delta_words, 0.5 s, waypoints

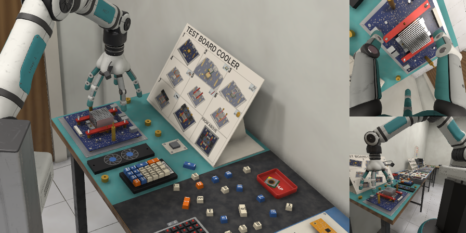R -164 990 1599, -7 100 -4, -50 0 86, 158, tips 0 -90 147, 86 -28 146, 52 72 147, -52 72 147, -86 -28 147. Base. Camera 1085, 2 56 83, 100 -4 0

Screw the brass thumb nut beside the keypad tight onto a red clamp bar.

R up 10 near 4 tipaway 0 close 16t500514500i488503500m495492500r506492500l512503500 B500500500
